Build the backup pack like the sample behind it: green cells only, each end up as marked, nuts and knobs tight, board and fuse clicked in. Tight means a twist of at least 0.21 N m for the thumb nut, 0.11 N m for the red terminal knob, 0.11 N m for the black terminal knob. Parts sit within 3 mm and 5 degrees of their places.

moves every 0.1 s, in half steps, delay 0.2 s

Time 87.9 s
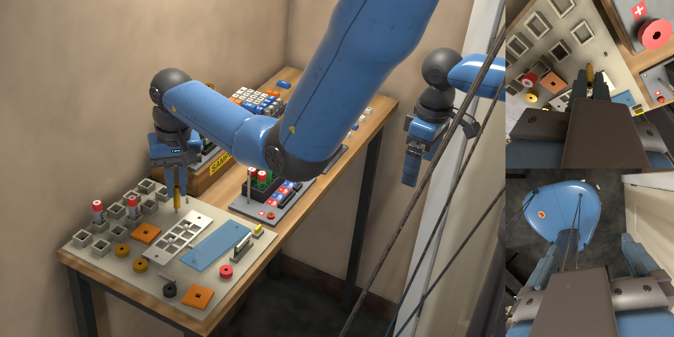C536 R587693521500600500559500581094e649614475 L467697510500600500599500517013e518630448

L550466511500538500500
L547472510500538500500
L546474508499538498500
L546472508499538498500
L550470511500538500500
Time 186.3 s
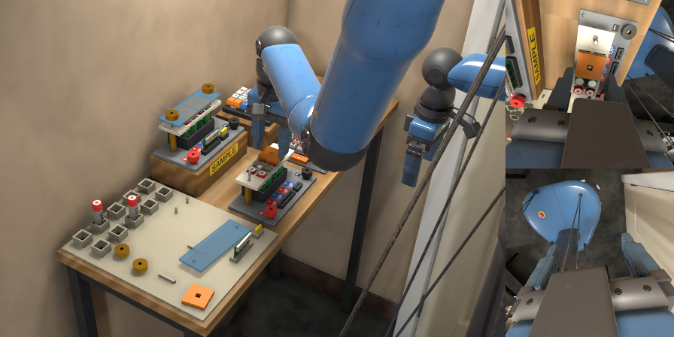C536 R587693521500600500559500581094e649614475 L510688531500600500585500448049e530631453

L464506408500494500500
L462512409500494500500
L462514409500494500500
L462512409498494501500
L465512410498492501500
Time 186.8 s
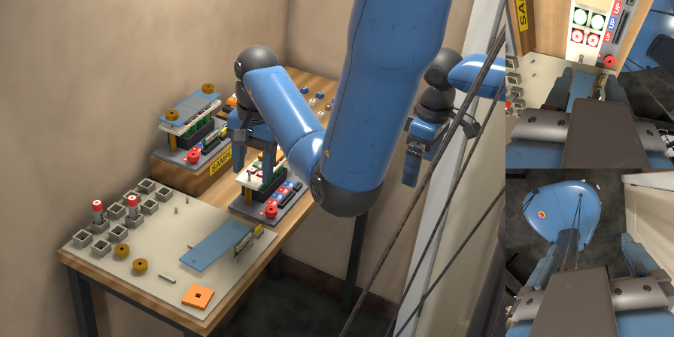C536 R587693521500600500559500581094e649614475 L500689505500600501588500453052e533636433

L465512410500492500500
L462512409500492500500
L462512409498494501500
L462512409498494501500
L462514409498494501500
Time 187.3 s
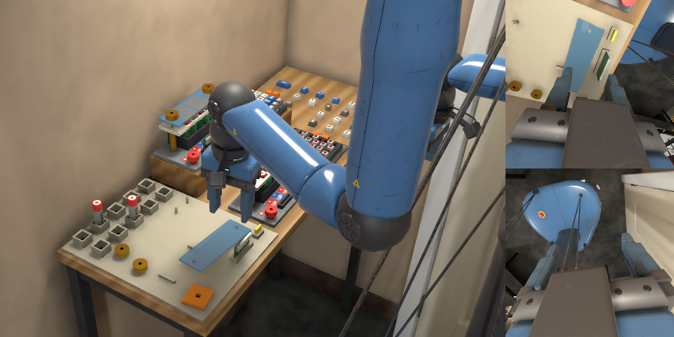C536 R587693521500600500559500581094e649614475 L490692480500600500591500459052e541636419

L463516411498494501500
L464522417
L471532429498498501500
L477536447
L486534471
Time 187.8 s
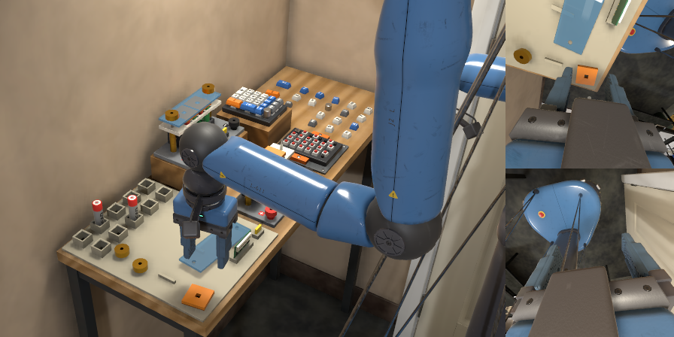C536 R587693521500600500559500581094e649614475 L480698457501600500593500463052e549635417

L494526490
L498512497
hold
hold
L500506500
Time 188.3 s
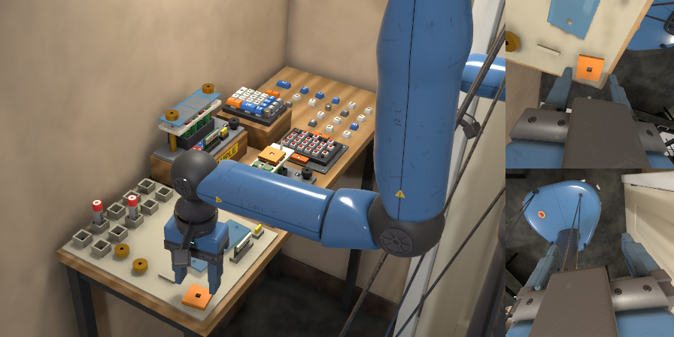C536 R587693521500600500559500581094e649614475 L478704453500600500593500463052e549635418

L500514500
L500520500
L500522500
L498524501
L500524500
